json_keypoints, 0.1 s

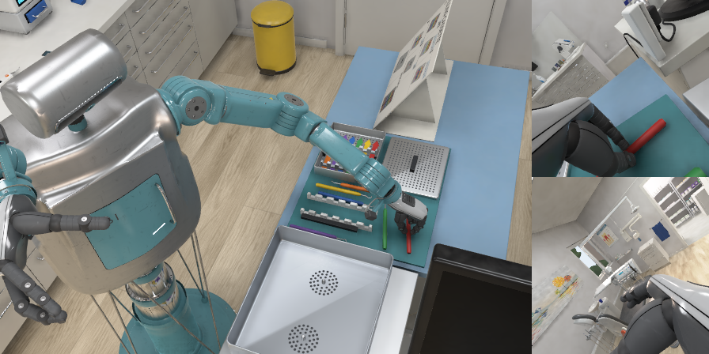R 509 -152 706, 83 55 -10, 54 -84 -11, 96, tips 15 -12 123, 21 106 124, 4 106 125. L 462 588 23, 1 1 -100, -74 -67 -1, 0, tips 15 -36 124, 16 -57 126, 6 -44 72. Base. Camera 947 -158 1233, -55 36 -75, 63 77 -9
{"right": {"points": [409.8, -217.6, 718.0, 478.3, -103.4, 711.7, 540.7, -200.4, 699.3], "thumb": [15.0, -12.0, 123.1], "index": [21.2, 105.6, 124.3], "middle": [4.0, 106.3, 125.3]}, "left": {"points": [461.0, 587.1, 143.2, 455.1, 581.2, 23.0, 469.9, 594.7, 23.3], "thumb": [15.3, -36.5, 124.5], "index": [15.9, -57.0, 125.7], "middle": [6.5, -43.9, 72.1]}, "base": [0.0, 0.0, 0.000]}

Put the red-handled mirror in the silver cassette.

{"right": {"points": [409.9, -217.5, 718.1, 478.3, -103.3, 711.8, 540.7, -200.3, 699.4]}, "left": {"points": [461.0, 587.1, 144.2, 455.1, 581.2, 24.0, 469.9, 594.7, 24.3], "thumb": [16.1, -47.6, 121.5], "index": [17.9, -45.8, 122.0], "middle": [6.5, -43.9, 69.1]}, "base": [-0.2, 0.1, 0.000]}
